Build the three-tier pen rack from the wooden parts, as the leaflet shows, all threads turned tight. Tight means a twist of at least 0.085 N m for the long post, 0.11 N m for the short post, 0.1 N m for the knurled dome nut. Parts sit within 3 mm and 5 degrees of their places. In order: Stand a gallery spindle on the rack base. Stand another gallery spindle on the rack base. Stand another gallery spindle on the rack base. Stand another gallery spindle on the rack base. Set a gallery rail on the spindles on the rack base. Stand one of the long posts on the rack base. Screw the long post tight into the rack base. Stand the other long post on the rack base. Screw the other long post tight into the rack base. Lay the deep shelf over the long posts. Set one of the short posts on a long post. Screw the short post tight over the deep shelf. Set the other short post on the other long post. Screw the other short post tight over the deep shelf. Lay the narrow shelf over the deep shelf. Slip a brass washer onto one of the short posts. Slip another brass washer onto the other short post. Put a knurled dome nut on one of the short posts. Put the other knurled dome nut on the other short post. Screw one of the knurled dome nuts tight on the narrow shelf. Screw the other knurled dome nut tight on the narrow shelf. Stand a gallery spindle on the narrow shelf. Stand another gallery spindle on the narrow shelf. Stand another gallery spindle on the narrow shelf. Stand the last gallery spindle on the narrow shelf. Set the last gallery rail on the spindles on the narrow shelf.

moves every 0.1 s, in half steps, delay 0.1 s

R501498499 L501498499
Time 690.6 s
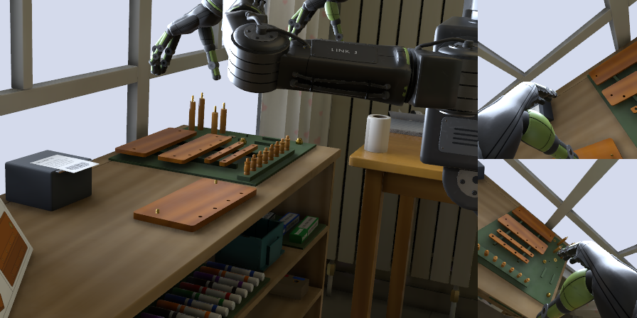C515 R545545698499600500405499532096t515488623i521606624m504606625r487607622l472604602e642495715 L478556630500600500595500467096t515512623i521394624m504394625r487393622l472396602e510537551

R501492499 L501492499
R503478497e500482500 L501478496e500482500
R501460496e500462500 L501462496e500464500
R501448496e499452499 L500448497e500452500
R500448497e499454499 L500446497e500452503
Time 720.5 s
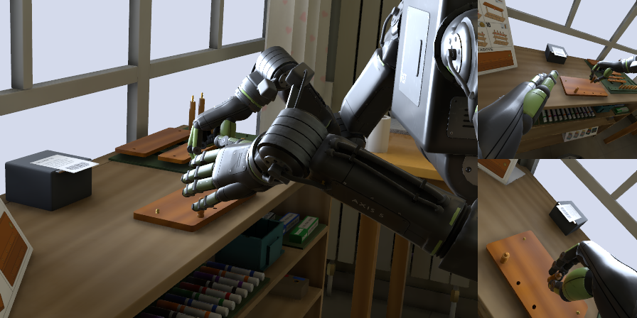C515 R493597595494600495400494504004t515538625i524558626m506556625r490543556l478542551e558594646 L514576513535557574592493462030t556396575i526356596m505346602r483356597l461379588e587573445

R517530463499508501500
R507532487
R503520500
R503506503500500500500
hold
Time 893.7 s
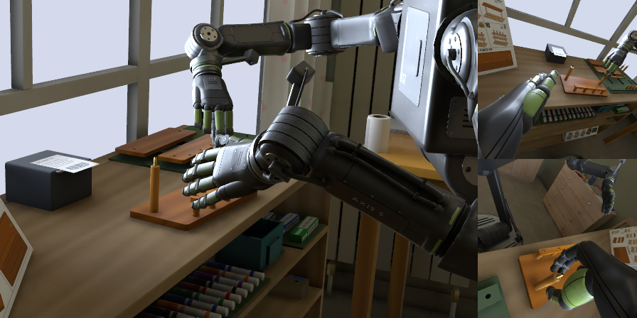C515 R494592628502600494537493407019t515529624i523563626m507564625r490540566l479539559e547541685 L513576513535558574592493462029t556396574i527357597m504347602r482355597l461378587e587574445

Rt500505500i500494500m500494500
Ri500494500m500495500
Rt500504500i500499499m500495500
Rt500505500i500500499
Rt500505500m500500499
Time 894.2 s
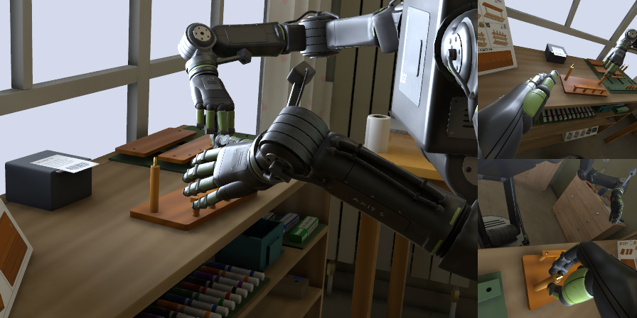C515 R494592628502600494538493408010t515534625i524560625m506559626r490540566l479539559e546541684 L514576513535558574592493462029t556396574i527357597m504347602r482355597l461378587e587574445

Rt500501500i500497500m500498499
Rt500505498i499494499m500495498r500500499l500500499
Rt501509497i499492498m499493498r500500497l500500497
Rt501509497l501500497
Rt501507497i499496498m500496498r500500497
Rr500500497l501501497
hold
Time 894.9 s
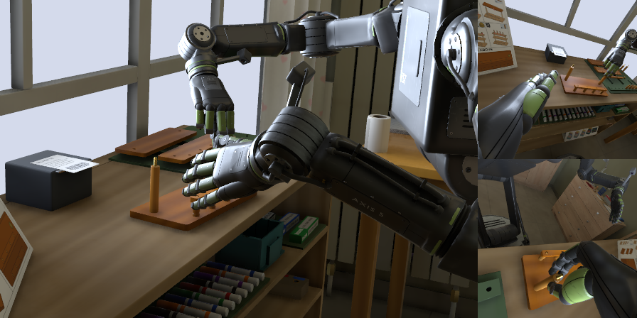C515 R494592628502600494538494408009t515534624i524559625m507558625r490540561l479540555e546541684 L514576513535557574592493462029t556396574i527357597m504347602r482355597l461378587e587574445

Rt500507498r500500497
Rr500501497l500500498
R501498501500502500500
R501498501501534501500e528486520
R503498503501576501500r500501498l500501499
R506498503501598501500
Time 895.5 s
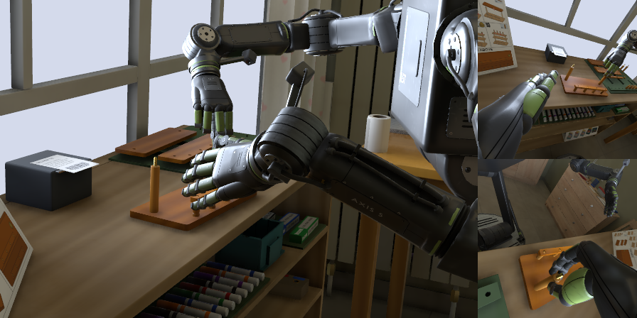C515 R494592628500600495503495400009t514535624i524558625m507558625r490541557l479540552e553539688 L514576513535557574592493462029t556396574i527357597m504347602r482355597l461378587e586574445

R506498503500602500500t502509498i499495499m499495498l500501499
R504500501500594500500t503510497m499494497r500501499l500501499
R506500500499582501500i499494498
R504500499500574503500
R504500499500570500500m500494498r499501499
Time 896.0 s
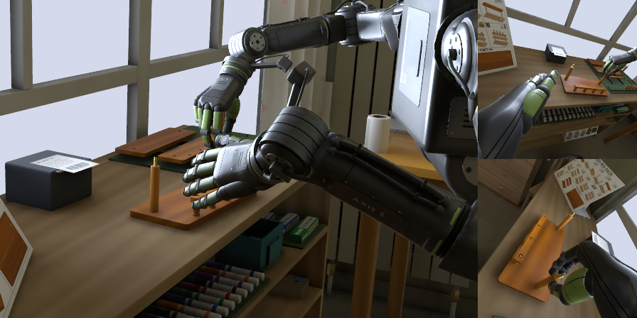C515 R494592628496600496437494423007t514536624i524558625m506557625r490542556l478542551e569533695 L514576513535557574592493462029t556396574i527357597m504347602r482355597l461378587e586574445

R504500499500568500500
R504500499500568500500
R504500499501572501500
R503500497501576501500
R503500497501582501500
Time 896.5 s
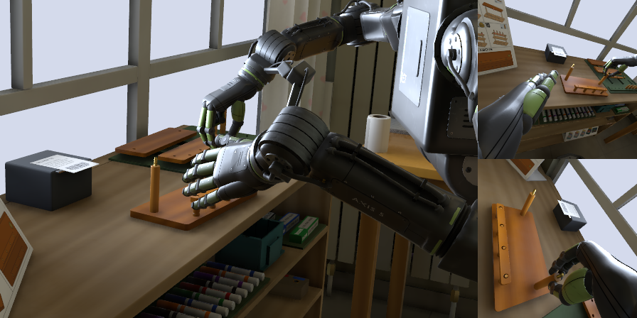C515 R495592628494600499401494484007t514536624i524558625m506557625r489543556l478542551e569535695 L514576513535558574592493462029t556396574i527357597m504347602r482355597l461378587e586574445

R501500496501592501500
R500498497501602501500e403554453
R500498497501604501500
R500498497503592500500t502506499i499496499m500497499
R501498496503552500500t500502500i500499500m500499500
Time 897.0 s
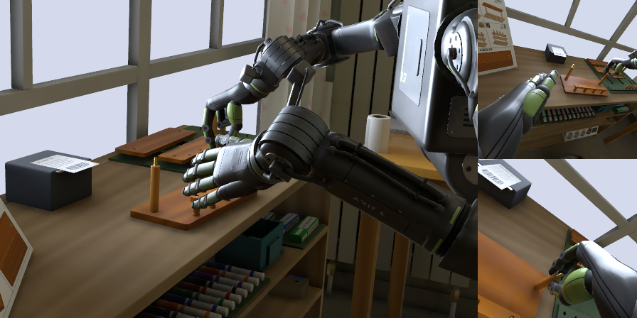C515 R495592628494600503423494563008t514535624i524558625m506557625r489543556l478542551e547548683 L514576513535558574592493462029t556396574i527357597m504347602r482355597l461378587e587574445

R501498499501504499500t500499500i500502500m500502500
R501498501500452497500t500497500i500504500m500504500
R503500503500414497500t501493500i500507500m500509500r500499501l500500501
R503500503500400500500t501492500m500509500r500498504l501498503
R503498503500398500500t501495500i500504500m500506500l500499503
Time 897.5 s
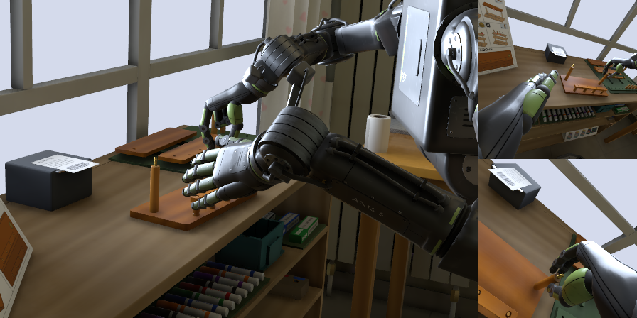C515 R495592628495600502402494519021t514529624i524565625m506565625r490542557l478541552e559542690 L514576513535557574592493462029t556396574i527357597m504347602r482355597l461378587e587574445

R501498504499406499500m500501500r500499507l501498505
R500498503497416500500
R499498501497422500500l500500503
R497498503497428500500r500500502l500500502
R497498503497432500500r500500502
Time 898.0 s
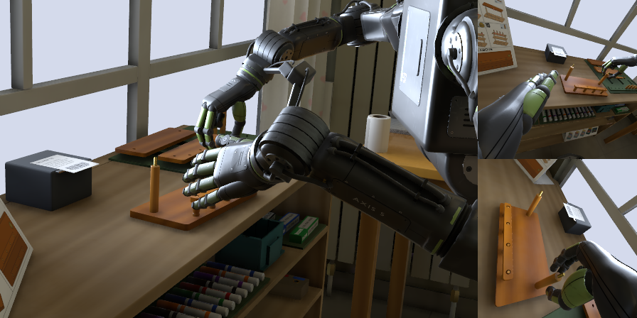C515 R495592628496600498417495445025t515527624i524566625m506566625r490541564l478540558e571533695 L514576513535557574592493462029t556396574i527357597m504347602r482355597l461378587e587574445

R497498503497432500500l501500501
R499498501497430500500l501500501
R499496499499428501500e465508490
R499496499500418500500
R499496499500406500500
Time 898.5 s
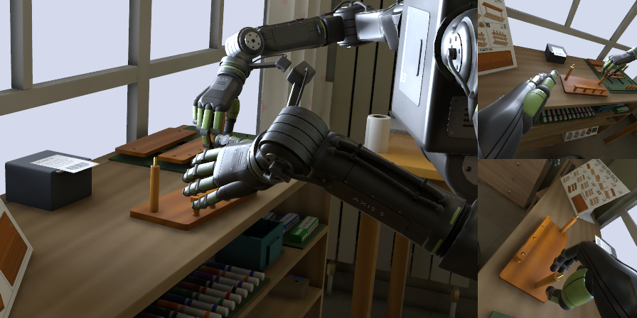C515 R494592629498600495469495405025t515527624i524566625m506566625r490541566l479539559e563535693 L514576513535558574592493462029t556396574i527357597m504347602r482355597l461378587e587574445

R499498499499398499500
R499500499499396499500i500499500m500498500
R499498499499422499500t500504500i500495500m500495500
R501498499500462500500m500495500
Rt500504500i500495500m500495500
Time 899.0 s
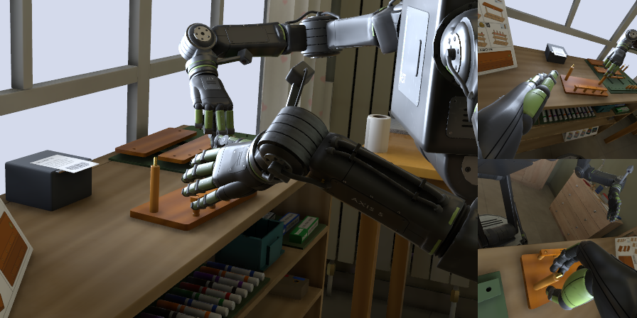C515 R494592628502600493539493408018t515529624i524562625m506562626r490541566l479539559e546541684 L513576513535557574592493462029t556396574i527357597m504347602r482355597l461378587e587574445

R504498501t500504500i500495500m500495500
Ri500495500m500495500
Rt500503500i499495500m500499499
Rt500504500i499500499m500500499
Rt500504500i499501499
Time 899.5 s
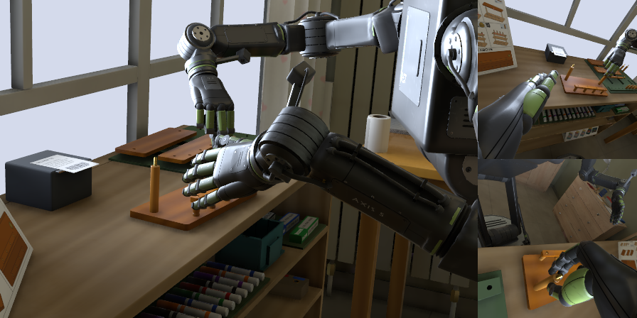C515 R494592628502600494540494408010t515533624i524559626m506559625r490541566l479539559e546541684 L514576513535557574592493462029t556396574i527357597m504347602r482355597l461378587e587574445

Rt500500499i500497499m500499500
Rt500503499i499493499m500496499
Rt501505498i499491498m500494498r500500497l500500497
Rt501507498
Rt501509498i499494498l501500497
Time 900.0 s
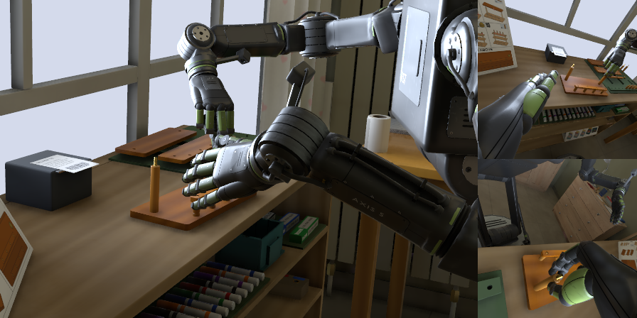C515 R494592628502600494540494408008t515534624i524557626m506558625r490541564l479539557e546541684 L514576513535557574592493462029t556396574i527357597m504347602r482355597l461378587e587574445

Rt501507498i499495498m500497498r500500497l501501498
Rl501501498
Rr500500497l500500498
Rr500501497l500500498
R501500501500526500500e521488515
R504500501503568500500r500501497l500501498
R506500503501596501500
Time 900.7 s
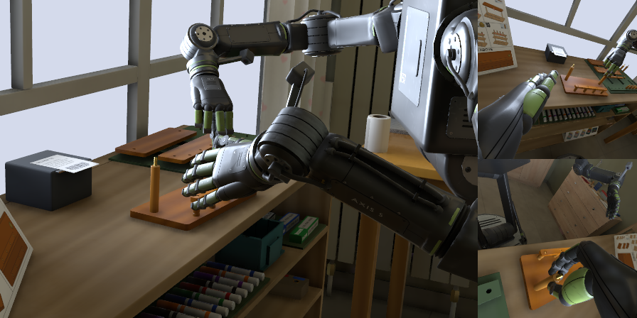C515 R494592628501600495518495402008t515535624i525557625m507558625r490542558l479540553e551539687 L514576513535557574592493462029t556396574i527357597m504347602r482355597l461378587e586574445

R506500503500604503500t502508498i498494499r500501498
R504500501499598501500t503509497i498494498m499495498l500501499
R504500501500584500500i498493498r500501499
R504502501500576500500
R503502500500572500500
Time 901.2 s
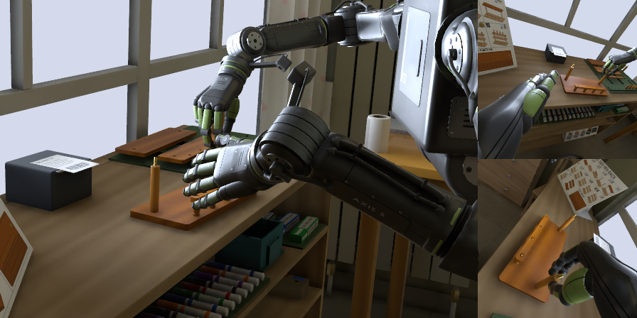C515 R494592628497600496439495421007t514536623i524558626m506558624r490543556l478542551e569533695 L514576513535557574592493462029t556396574i527357597m504347602r482355597l461378587e587574445

R503500500501568501500
R503500500501568501500
R504502499501570501500
R504502499501576501500
R501500499501582501500
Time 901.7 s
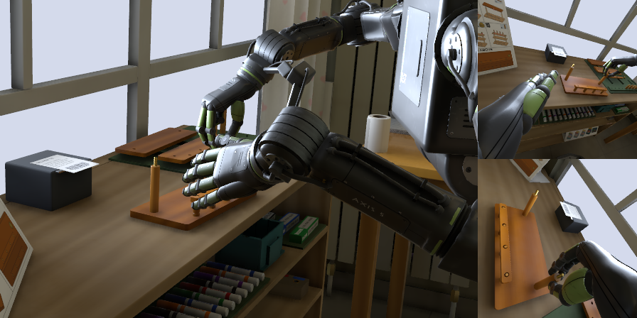C515 R495592628494600499404494473007t515536623i524558626m506558624r490543556l478542551e569535695 L514576513535558574592493462029t556396574i527357597m504347602r482355597l461378587e586574445

R501500499501592501500
R501500499501600501500e409550458
R500500497501604501500
R500500497503598500500t502506498i499494498m500497499
R501498499501562499500t501503500i500498500m500499500
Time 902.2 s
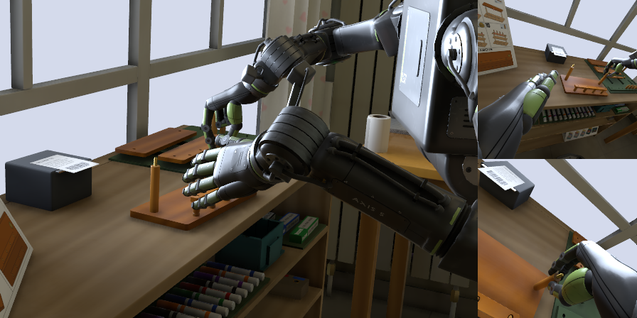C515 R495592628494600503419494558007t515535623i524557626m506557624r490543556l478542551e548548683 L514576513535558574592493462029t556396574i527357597m504347602r482355597l461378587e586574445

R503498500501514499500t500499500i500502500m500502500
R501500501501460499500t500497500i500504500m500504500
R503500503501418499500t501496500i500506500m500505500
R503498506499398499500t501493500i500509499m500508500r500499502l501498502
R503498506499394499500i499506500r500498506l500499503
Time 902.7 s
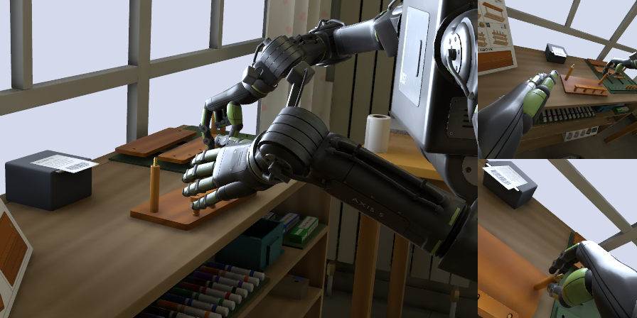C515 R495592628495600502402494521018t515530624i525563626m506563625r490542557l478541551e558542690 L514576513535557574592493462029t556396574i527357597m504347602r482355597l461378587e587574445

R500498503499404499500t500497501r500499505l501498506
R500498500497416500500m501501501r500499503e551458519
R499498501497424500500r500500502l500500503
R497496503497428500500r500500502l500500502
R499496501497432500500r500500502l500500502
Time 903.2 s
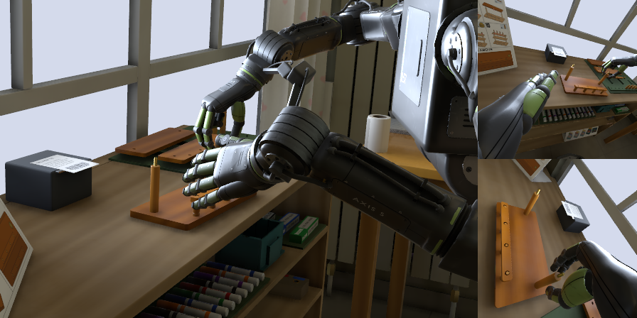C515 R495592629496600498419495442025t515527625i524567626m507567626r490541563l478540558e571533695 L514576513535558574592493462029t556396574i527357597m504347602r482355597l461378587e587574445

R499496501499434501500r500500502
R499498501499430501500r500500502
R497498500497428500500
R497496500497424500500
R499498499499410499500r500499501e438518478
